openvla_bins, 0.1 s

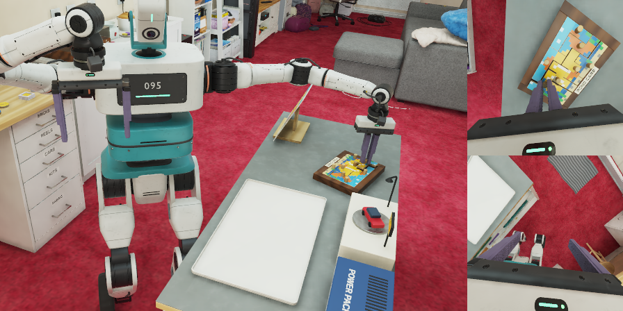R -319 -51 1006, -7 86 50, -96 8 -27, 128. L 487 15 1595, -7 87 50, -100 -6 -3, 11. Base. Camera 825, 7 -86 -50

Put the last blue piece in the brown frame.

128 128 128 128 128 128 255 128 130 128 128 128 128 0 128 128 128
